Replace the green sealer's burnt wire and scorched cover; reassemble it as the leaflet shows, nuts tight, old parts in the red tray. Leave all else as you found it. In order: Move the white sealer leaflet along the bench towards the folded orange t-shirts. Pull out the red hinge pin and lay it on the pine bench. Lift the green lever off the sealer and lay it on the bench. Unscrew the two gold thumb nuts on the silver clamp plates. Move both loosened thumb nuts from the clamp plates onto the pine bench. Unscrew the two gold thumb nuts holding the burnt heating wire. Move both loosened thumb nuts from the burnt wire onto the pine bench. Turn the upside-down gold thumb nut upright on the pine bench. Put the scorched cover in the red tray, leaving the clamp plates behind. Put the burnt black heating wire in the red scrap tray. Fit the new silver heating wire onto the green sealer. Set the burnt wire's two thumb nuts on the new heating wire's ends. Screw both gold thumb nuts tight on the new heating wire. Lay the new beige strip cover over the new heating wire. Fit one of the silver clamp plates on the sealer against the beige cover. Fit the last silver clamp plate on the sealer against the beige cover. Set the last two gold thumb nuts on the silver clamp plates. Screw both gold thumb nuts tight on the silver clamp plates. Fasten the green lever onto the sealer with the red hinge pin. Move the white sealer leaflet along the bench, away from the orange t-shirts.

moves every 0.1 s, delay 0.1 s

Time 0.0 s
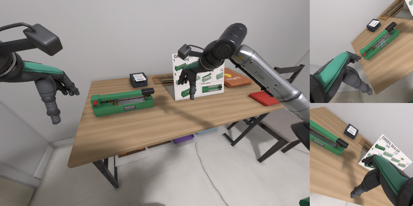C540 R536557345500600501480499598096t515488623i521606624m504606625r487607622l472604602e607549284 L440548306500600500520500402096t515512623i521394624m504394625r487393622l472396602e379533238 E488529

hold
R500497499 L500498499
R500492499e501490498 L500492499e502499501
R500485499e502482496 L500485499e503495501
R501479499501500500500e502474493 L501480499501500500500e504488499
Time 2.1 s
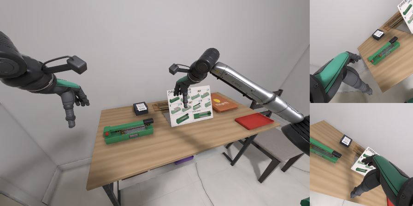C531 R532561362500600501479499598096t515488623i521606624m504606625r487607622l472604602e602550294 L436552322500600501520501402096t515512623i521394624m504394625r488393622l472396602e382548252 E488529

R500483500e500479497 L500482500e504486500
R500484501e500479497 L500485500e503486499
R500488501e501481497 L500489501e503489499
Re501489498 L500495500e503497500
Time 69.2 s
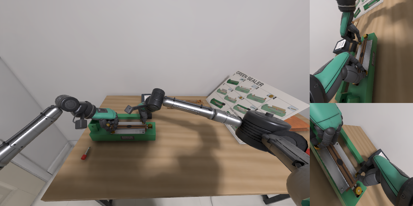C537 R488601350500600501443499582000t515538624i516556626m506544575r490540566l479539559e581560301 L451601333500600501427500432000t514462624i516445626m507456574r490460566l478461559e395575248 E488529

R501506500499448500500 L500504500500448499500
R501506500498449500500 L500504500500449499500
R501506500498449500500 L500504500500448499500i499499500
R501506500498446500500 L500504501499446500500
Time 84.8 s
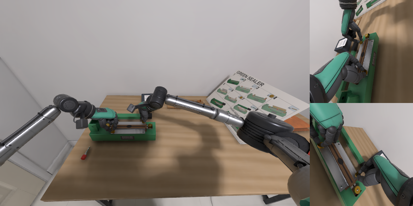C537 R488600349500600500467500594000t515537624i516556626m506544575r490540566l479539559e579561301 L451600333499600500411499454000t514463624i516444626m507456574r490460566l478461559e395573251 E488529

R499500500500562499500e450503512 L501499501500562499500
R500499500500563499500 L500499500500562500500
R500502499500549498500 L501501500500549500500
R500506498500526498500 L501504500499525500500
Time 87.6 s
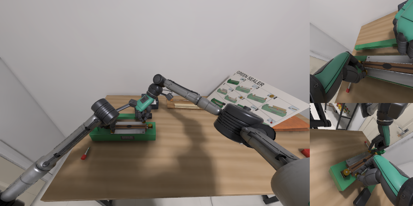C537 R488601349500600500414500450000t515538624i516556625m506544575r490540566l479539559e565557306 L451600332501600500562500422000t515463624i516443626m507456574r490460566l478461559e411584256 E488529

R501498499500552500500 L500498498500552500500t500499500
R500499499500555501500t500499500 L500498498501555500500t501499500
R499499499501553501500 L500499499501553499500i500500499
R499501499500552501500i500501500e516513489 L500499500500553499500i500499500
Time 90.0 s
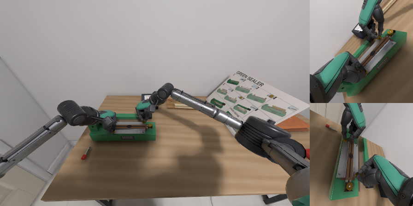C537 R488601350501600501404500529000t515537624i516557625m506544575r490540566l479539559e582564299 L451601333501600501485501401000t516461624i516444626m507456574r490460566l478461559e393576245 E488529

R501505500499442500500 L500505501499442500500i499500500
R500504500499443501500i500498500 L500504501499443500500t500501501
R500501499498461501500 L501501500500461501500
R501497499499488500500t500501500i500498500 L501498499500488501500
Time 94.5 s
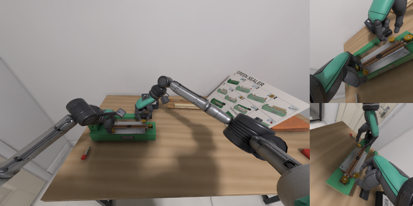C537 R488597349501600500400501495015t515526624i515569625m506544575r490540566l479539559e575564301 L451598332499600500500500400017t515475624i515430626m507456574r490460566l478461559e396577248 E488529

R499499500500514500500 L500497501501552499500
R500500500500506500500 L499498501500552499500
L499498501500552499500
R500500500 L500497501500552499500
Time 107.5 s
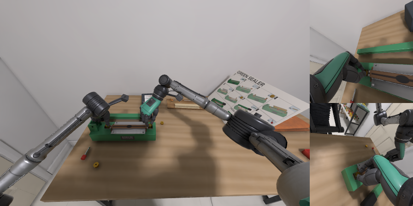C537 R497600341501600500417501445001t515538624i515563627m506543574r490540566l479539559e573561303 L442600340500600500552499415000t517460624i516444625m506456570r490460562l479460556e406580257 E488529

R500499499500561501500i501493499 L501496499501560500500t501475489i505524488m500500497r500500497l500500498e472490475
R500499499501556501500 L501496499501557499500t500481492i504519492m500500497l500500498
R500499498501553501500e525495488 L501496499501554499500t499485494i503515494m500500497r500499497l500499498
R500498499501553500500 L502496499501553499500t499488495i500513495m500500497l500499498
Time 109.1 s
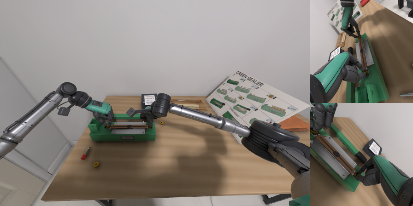C536 R497600342500600501462499593000t516538624i516556626m506543574r490540566l479539559e586566297 L442600341500600500406500465000t515462625i517446625m506456574r490460566l479461559e400570260 E488529

R500505499499445500500e520477497 L499505500500446500500
R500505500499448500500e509476503 L499505501500449500500i498496502
R501505500499450500500t501503499i501497499e498487506 L499505501500449500500
R501505500499450500500t502512496i502489496m500500498r500500498l500501498 L499505501500449500500i499495501
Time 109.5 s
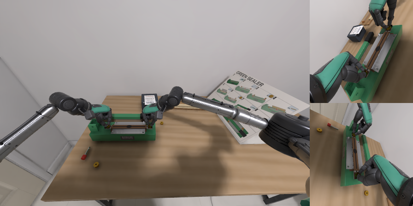C537 R497600342501600501408500539000t515538624i516557625m506543574r490540566l479539559e594556295 L442600341500600500457500410000t515462625i516446625m506456574r490460566l479461560e393573248 E488529

R501505500499446500500t503520492i504480492m500500497r500500497l501500497 L499505501500446500500
R501505500498441500500t503526488i505474488m500500497l501500497 L499506501500441500500
R500505499498438500500t504524489m500500497r500500497l501500498 L498505501499438500500e533512527
R501505498499437500500t505522490i498478489m500500497r500500497l501500498 L499505500499438500500e539508532
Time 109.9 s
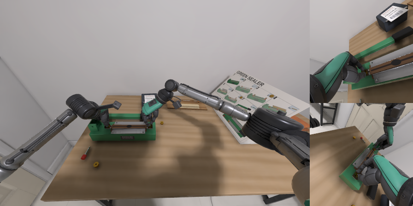C537 R497600342500600500407500463000t512541624i520556625m506543571r490540563l479539557e585557300 L442600341501600501534500406000t515462625i516445625m506456574r490460566l479461560e398577251 E488529

R500502501500454500500t505518493i501481492m500500497l500500498 L499502500500454501500i499495502
R499498501t504513495i501486494m500500497r500500497l500500498 L500498500
R499495501500512500500t503509497i501490496m500500497l500500498 L499495500499511501500i499496501
R500491501500540500500t503506498i501493497m500500497r500501497l500501498e539501489 L499491500499540500500i500500499
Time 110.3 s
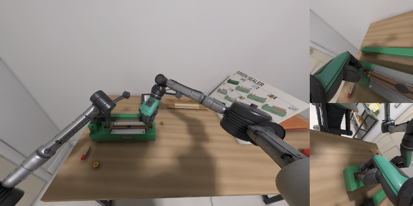C537 R497600341501600500435501424000t513540624i516556625m506543568r490540560l479539554e569555305 L442599340500600500574500433000t515462625i515441627m506456574r490460566l479461560e410580260 E488529

R501490500500557500500t501494501i500503501m500500499r500501500l500501500e552499483 L500490498500557500500i500503499
R501490498500562500500t501495501m500500505r500500505l500499505e551495480 L501490498501562500500e467491471
R500491498500559501500l500499505 L501491499501559499500i500502500
R499493499500555502500 L500492500501555499500
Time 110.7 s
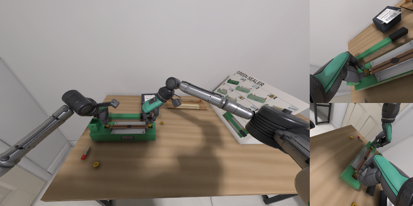C537 R497596342502600500400502492000t515539624i517556625m506543569r490540561l479539556e586555300 L442596340499600499504499400000t515462625i516443626m506456574r490460566l479461560e398576251 E488529

R499495500501552501500t500499501m500500502r500500502l500500502 L499494501500552499500
R499496500501551500500m500500502r500500502 L499496500500552498500
R499498499500552500500m500500502r500500502l501500502 L499497501500552498500
R500499500500556500500m500500502 L499498501500555499500
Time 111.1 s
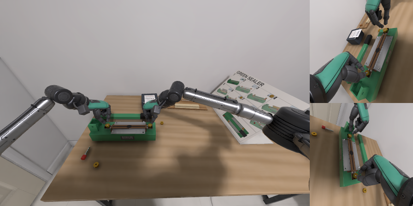C537 R497594341501600499428501569000t515537625i517556625m506543572r490540565l478539559e595552296 L442594340499600499428499431000t515462625i516444626m506456574r490460566l479461560e394571251 E488529

R500500500501560500500m500500502 L500499501500559499500
R499500501501562499500e460506519 L501500500500561499500
R499500501501559499500 L501500500500559499500
R500499500501540499500 L500498500500540499500
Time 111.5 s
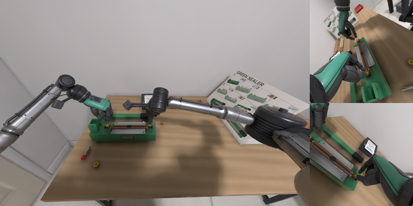C537 R497594342499600500495500600000t515537625i517556625m506543574r490540566l479539560e586555300 L442594340500600500400500499000t515462625i516444626m506456574r490460566l479461560e401567262 E488529

R500500499500517498500 L500498500500517500500
R501499499
hold
R500500499500500500500
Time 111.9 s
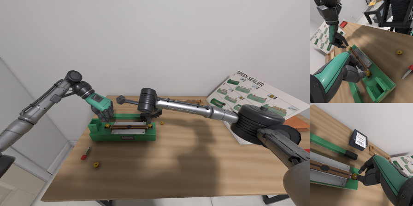C537 R497594342500600500520500598000t515537625i517556625m506543574r490540566l479539560e576556304 L442594340501600500403501524000t515462625i516444626m506456574r490460566l479461560e407562270 E488529

hold
R500505500 L500505500
R500513500 L500514500
R500518500 L500519499
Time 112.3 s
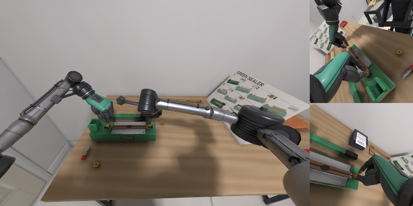C537 R497596341500600500520500598000t515537625i517556625m506543574r490540566l479539560e577556303 L442595340501600500403500523000t515462625i516444626m506456574r490460566l479461560e407563270 E488529

R500516500 L500516499
R501510500500489500500e511499497 L500509500500489500500e491506491
R501505499499466500500e530492491 L500504500500466500500e476513474
R500505499499447500500e543489485 L499504500500447500500
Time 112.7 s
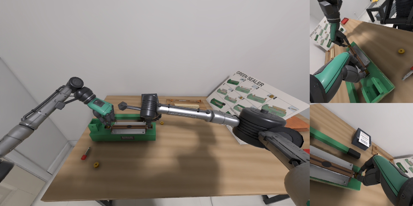C537 R497600342500600501509499600000t516537625i516556625m506543574r490540566l479539560e578558303 L442600341500600500401500512000t515463625i516445626m506456574r490460566l479461560e406565268 E488529

R501505499499438500500i499499501e542489482 L499504500500439500500i500499500
R501505499499439500500e533488485 L499504500500440500500t501500500
R501505500500445501500e520488491 L499504500500445499500
R501505500499450501500t499500500e509492496 L499504500500450499500
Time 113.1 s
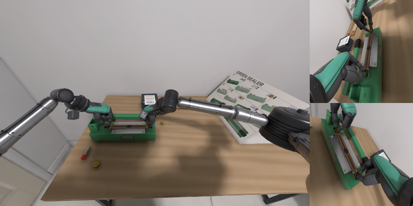C537 R497600342501600500432500573000t516538625i516556626m506543574r490540566l479539560e593552297 L442600341500600500424500435000t514462624i516444625m506456574r490460566l479461560e394571252 E488529

R501505500499452500500 L500504500500452499500t502500500
R501505500499458500500t499500499i500499499 L500504500500457500500
R500505500499475501500 L500504500500475500500t502501500
Ri500500499 L500504500499491500500
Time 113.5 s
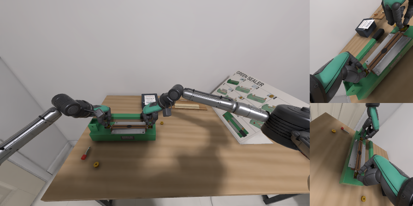C537 R497600342500600501402500520000t515538624i516556626m506543574r490540566l479539560e594551297 L442600341500600501477501403000t515462624i516444625m506456574r490460566l479461560e392573247 E488529

hold
hold
R500500500500500500500 L500500500500500500500
Rt500500501 Li499499500
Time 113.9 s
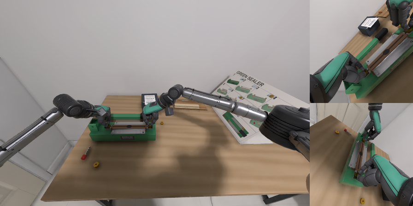C537 R497600342500600500401500517000t515538624i516556625m506543574r490540566l479539560e593551297 L442600341501600501480501402000t515462624i516444625m506456574r490460566l479461560e393573247 E488529

hold
Lt499500500
hold
R500501500500498500500 L500501500500498500500
R500503500500490500500 L500502501499490500500
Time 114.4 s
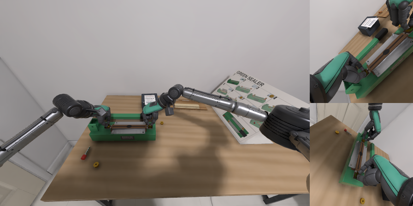C537 R497600342500600501401500517000t515538624i516556625m506543574r490540566l479539560e593551297 L442600340501600501480501402000t516462624i516444625m506456574r490460566l479461560e392573247 E488529

R501505500499479499500 L499504500499479500500
R501506500499463499500 L499505500499463501500
R501506500499449499500 L499505501499449501500
R501506500499441500500t500498500 L499505501499441500500
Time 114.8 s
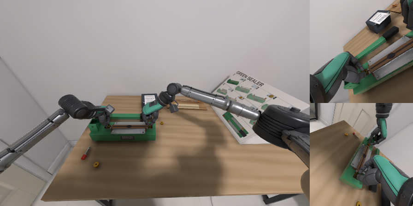C537 R497600342500600501402500478000t515539624i516556625m506543574r490540566l479539560e584554302 L442600341501600500518500402000t515462624i516443625m506456574r490460566l479461560e398577252 E488529

R501505500499441500500e446497519 L499504501499441500500i500500501
R501502500499460500500i500500501 L500501500499459501500
R501498500500485499500 L500497500499485501500
R501498500500518499500 L500497499499518501500e484494491
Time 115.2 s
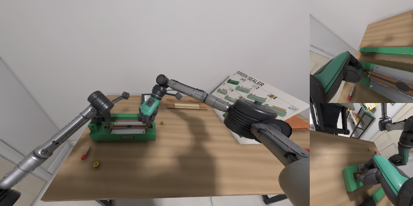C537 R497600342499600500435499424000t515538624i516556625m506543574r490540566l479539560e570552306 L442600341501600500574499433000t515462624i516445626m506456574r490460566l479461560e410580260 E488529

R501498500500545499500 L500497499500545500500
R501499499500558499500 L500498498500558500500
R500499500501560500500t500501500i500499499e549495480 L500499499500560499500i500500499
R500499500501556501500 L500499500501556499500
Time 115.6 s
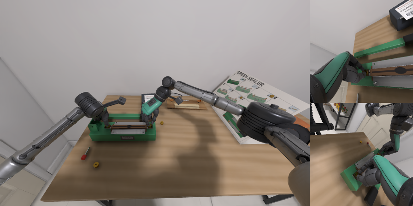C537 R497600342501600500407501464000t515537624i516557626m506543574r490540566l479539560e583553302 L442599340500600499534499406000t515462624i516444626m506456574r490460566l479461560e400577253 E488529

R500499500501551501500 L500499501501551499500
R500500499500549501500i500498499 L500499500501549499500
R499500499500549501500e507512492 L499499500500549499500
R500500500500549500500i500499500e496528495 L499498501500549498500
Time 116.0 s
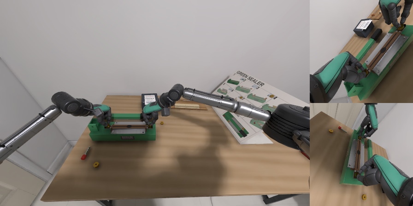C537 R497599341501600500407501538000t515538624i516556625m506543574r490540566l479539560e595550296 L442599340499600499460499409000t515462624i516444625m506456574r490460566l479461560e392572247 E488529

R499500500500553499500 L499499501500553498500
R500500501501558499500 L499500501500558499500
R499500501501561499500i500501500 L500499501500561499500
R499500500501562499500e453510518 L501499501500561499500
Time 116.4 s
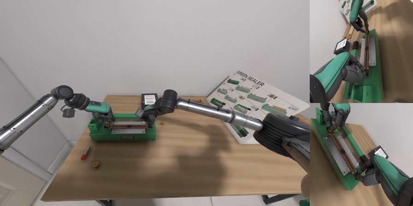C537 R497599342500600499459501591000t515538624i516555625m506543574r490540566l479539560e590559297 L442599340499600500408499462000t515462624i516444625m506456574r490460566l479461560e396569256 E488529

R500502499501545499500 L501502500500545499500
R500506499 L501505500
R500507499499488499500 L500506499500487501500
R501507499499459499500 L500505499499459501500
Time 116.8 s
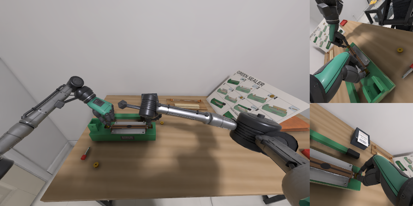C537 R497599342499600501519499598000t515538624i516556625m506543574r490540566l479539560e577562301 L442600340501600500403501523000t515462624i516444625m506456574r490460566l479461560e407563269 E488529

R501507500499443499500 L499505500499443501500
R502507500499438499500t500498501 L499505501499438500500
R502507500499440500500 L499504500500440500500i500500501
R502506501500445501500i500499500 L500504500500445499500
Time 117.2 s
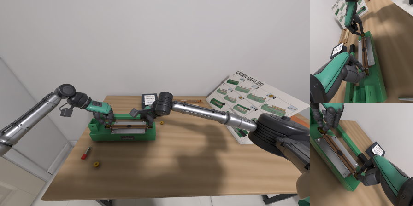C537 R497600342501600500452501588000t516540624i516556625m506543574r490540566l479539560e590559297 L442600341500600500411500455000t514462624i516444625m506456574r490460566l479461560e396570256 E488529

R501506501500449501500t499496501 L500505500500449499500t502500501e497513481
R501506502499450501500 L500505501500450500500t501500500e505516491
R501507502499450501500 L500505501499449500500
R501506502499446501500i500499500 L500505501499446500500
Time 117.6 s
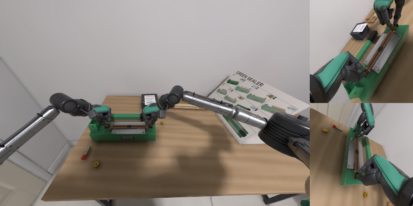C537 R497600342501600500405501531000t516539624i516556626m506543574r490540566l479539560e593556296 L442600341500600500465500406000t515462625i516444626m506456574r490460566l479461560e393575247 E488529

R501506501499441500500 L500505500499441500500e523511519
R501506501499438500500 L500505501500438500500e531508528
R501506501499438500500t498498500 L500505501500437501500i499499499e538507532
R501503501499454500500 L500502500499454501500t499500500
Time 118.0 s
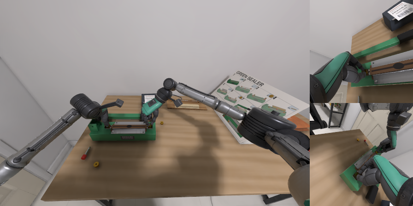C537 R497600342501600501412501453000t516537624i516556626m506543574r490540566l479539560e579557303 L442600341501600500544500410000t516462624i516445626m506456574r490460566l479461560e402579254 E488529

R500499501 L501498500499479501500i499498500
R500498501500512500500 L500496500500512501500
R500498500500540500500t500501500 L501496500500541500500
R501499499500557500500t501502500e553504482 L500498499500557500500i500501500
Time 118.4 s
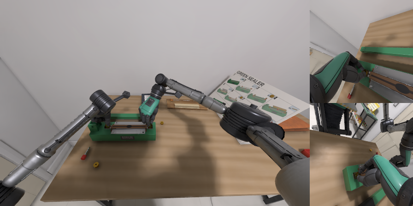C537 R497600341501600500431501428000t514536624i516557626m506543574r490540566l479539560e571556305 L442599340500600500570499429000t515462624i516443626m506456574r490460566l479461560e409579259 E488529

R501499499500562500500 L500499499501561499500e467492469
R500499500501559501500i500498499 L500499499501559499500
R500499500501555501500i500497499 L500498500501555499500
R499500499500552501500e518507487 L500499501501553498500
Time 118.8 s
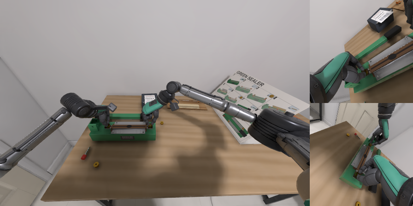C537 R497599342502600500400502502000t515538624i516557626m506543574r490540566l479539560e590556298 L442599340499600499495499400000t515462624i516444626m506456574r490460566l479461560e396576249 E488529

R499500499500552501500e503525489 L499499501500552498500
R499500499501554500500e491531493 L499499501500553499500
R499500500501558500500i500501500 L499499501500557499500
R499500501501561499500 L500499501500560498500
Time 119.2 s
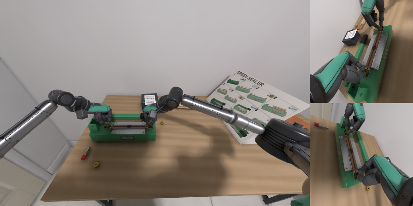C537 R497599341501600499429501570000t515538624i516554625m506543574r490540566l479539560e593563293 L442599340499600499427499431000t515462624i516444626m506456574r490460566l479461560e394572251 E488529

R499501501500562499500e459510517 L500499501500562498500
R499501500500558499500 L500500501500558499500
R500503500501538499500 L500503500500538500500
R500506499500511499500 L501506499500511500500
